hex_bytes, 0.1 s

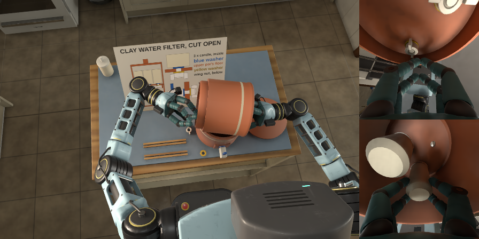R 182 853 298, -98 -12 -17, -5 92 -39, 35, tips 19 -25 131, 19 26 130, -19 24 131, -19 -24 130. L 38 824 284, 81 -18 -56, 7 -92 39, 0, tips 19 10 131, 19 -5 130, -19 -8 131, -19 7 131. Base. Camera 1941, 0 95 32, 100 0 0

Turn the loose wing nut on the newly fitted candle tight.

7F9800802800800800D3780080080080080080080080080080080080081A7857ED800800800FFF80078F7C78008937A480089B79B8007637A8800800800
